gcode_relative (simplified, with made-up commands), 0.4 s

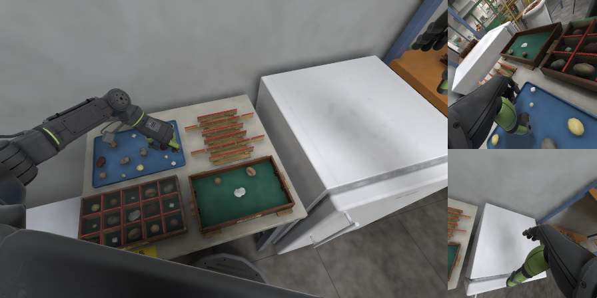R 472 -259 443, 0 0 -100, 100 0 0, 96, tips 15 -12 123, 21 106 124, 4 106 125, -13 107 122, -28 104 102. L 453 293 34, 0 -4 -100, 0 100 -4, 29, tips 16 -16 107, 16 -77 107, 6 -44 74, -10 -40 66, -21 -39 60. Base. Head 12 56. Camera 93 15 659, 54 11 -83, 20 -98 0

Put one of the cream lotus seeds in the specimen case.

T1 G91 G1 X-0.3 Y-0.2 Z0.1
T2 G91 G1 X-1.1 Y-0.1 Z-4.1 A0.0 B0.0 C0.0 S16.8
T2 M100 (thumb) 1.9 -11.9 -1.0
T2 M100 (index) 1.1 10.9 0.0
